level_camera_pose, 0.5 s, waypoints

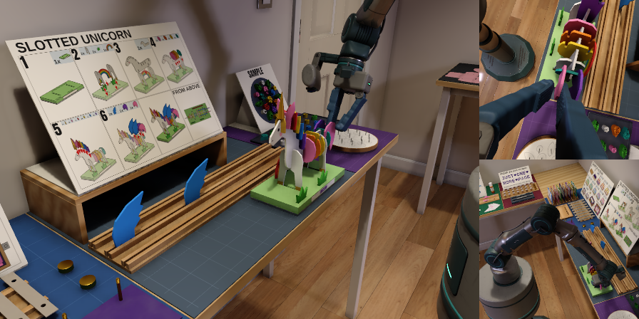R 235 352 965, -27 91 -33, -79 -1 61, 11. Base. Camera 471, 0 41 91, 100 0 0
R559588491473591467421499561011 B500500500

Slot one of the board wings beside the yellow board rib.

R558578491475591466419499558011
